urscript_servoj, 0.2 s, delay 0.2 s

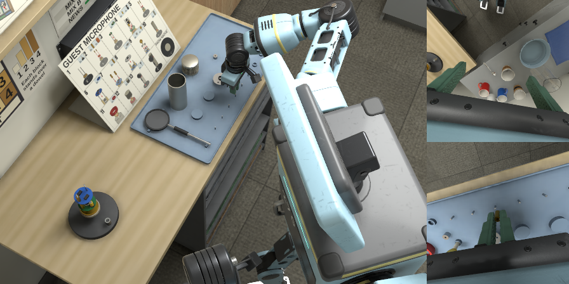R joints 96 132 -116 119 77 -65 32, 68 -600 55, 0 0 -100, 69 72 -1, 9. L joints 120 33 -68 107 -61 115 -96, 336 144 454, 0 0 -100, 0 100 0, 110. Torso joints 511. Base. Camera 388 359 1464, -12 -48 -87, -97 24 1
servoj([1.6749, 2.3101, -2.0204, 2.0710, 1.3507, -1.1277, 0.5651]) # right
rq_move(235) # right
servoj([2.0945, 0.5803, -1.1807, 1.8646, -1.0635, 2.0100, -1.6794]) # left
rq_move(0) # left
set_torso([0.511])
set_base([0.000, 0.000, 0.0000])

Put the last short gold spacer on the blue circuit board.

servoj([1.7031, 2.1547, -1.8648, 2.2067, 1.3883, -1.3115, 0.8359]) # right
rq_move(255) # right
servoj([2.0967, 0.5806, -1.1794, 1.8652, -1.0623, 2.0108, -1.6783]) # left
set_base([0.000, 0.000, 0.0001])
